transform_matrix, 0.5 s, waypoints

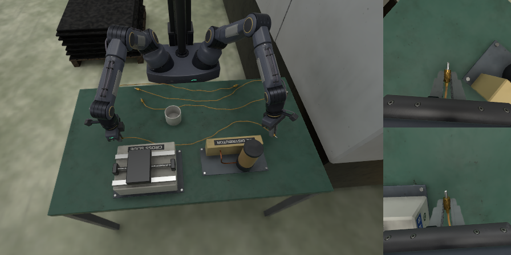R 608 -333 924, 0 0 -100, -100 -5 0, 12. L 644 395 926, 28 20 -94, 58 -81 0, 12. Base. Camera 1095 -37 1785, -51 5 -86, 9 100 0
right matrix: 0.050 -0.999 -0.002 0.608 -0.999 -0.050 -0.004 -0.333 0.004 0.002 -1.000 0.924; gripper: 0.012
left matrix: 0.762 0.583 0.281 0.644 0.548 -0.812 0.200 0.395 0.344 0.002 -0.939 0.926; gripper: 0.012
base: 0.000 0.000 0.000

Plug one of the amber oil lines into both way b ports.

right matrix: 0.408 -0.913 -0.001 0.600 -0.913 -0.408 -0.004 -0.323 0.003 0.003 -1.000 0.937; gripper: 0.000
left matrix: 0.836 0.456 0.307 0.627 0.428 -0.890 0.157 0.355 0.345 0.000 -0.939 0.938; gripper: 0.000
